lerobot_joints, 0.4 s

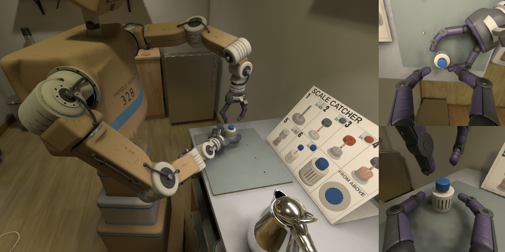R joints 40 6 -83 66 11 -2 134, 479 120 39, 56 80 -21, 82 -57 0, 68, tips 0 -43 146, 0 42 147. L joints 101 -2 -115 54 -75 23 165, 482 123 111, 0 0 -100, -95 -32 0, 45, tips 0 31 146, 0 -30 147. Torso joints 536. Base. Camera 315 -620 623, -3 80 -60, 100 3 0
{"right_j1.pos": 39.8, "right_j2.pos": 6.0, "right_j3.pos": -82.6, "right_j4.pos": 66.2, "right_j5.pos": 11.2, "right_j6.pos": -2.0, "right_j7.pos": 134.1, "right_grip.pos": 54, "right_thumb_x.pos": 0.0, "right_thumb_y.pos": -42.6, "right_thumb_z.pos": 145.9, "right_index_x.pos": 0.0, "right_index_y.pos": 41.7, "right_index_z.pos": 146.6, "left_j1.pos": 101.1, "left_j2.pos": -2.0, "left_j3.pos": -115.0, "left_j4.pos": 54.1, "left_j5.pos": -74.8, "left_j6.pos": 22.9, "left_j7.pos": 165.5, "left_grip.pos": 36, "left_thumb_x.pos": 0.0, "left_thumb_y.pos": 31.2, "left_thumb_z.pos": 145.7, "left_index_x.pos": 0.0, "left_index_y.pos": -30.4, "left_index_z.pos": 146.6, "t1.pos": 535.6, "forward.pos": 0.0, "left.pos": 0.0, "turn_left.pos": 0.0}

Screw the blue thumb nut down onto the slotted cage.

{"right_j1.pos": 39.6, "right_j2.pos": 6.7, "right_j3.pos": -82.5, "right_j4.pos": 67.1, "right_j5.pos": 11.3, "right_j6.pos": -2.1, "right_j7.pos": 134.0, "right_grip.pos": 42, "right_thumb_x.pos": 0.0, "right_thumb_y.pos": -34.0, "right_thumb_z.pos": 145.9, "right_index_x.pos": 0.0, "right_index_y.pos": 33.5, "right_index_z.pos": 146.6, "left_j1.pos": 97.2, "left_j2.pos": -2.7, "left_j3.pos": -115.9, "left_j4.pos": 52.3, "left_j5.pos": -72.4, "left_j6.pos": 20.8, "left_j7.pos": 165.2, "left_grip.pos": 25, "left_thumb_x.pos": 0.0, "left_thumb_y.pos": 24.2, "left_thumb_z.pos": 145.7, "left_index_x.pos": 0.0, "left_index_y.pos": -22.1, "left_index_z.pos": 146.6, "t1.pos": 535.6, "forward.pos": 0.0, "left.pos": 0.0, "turn_left.pos": 0.0}
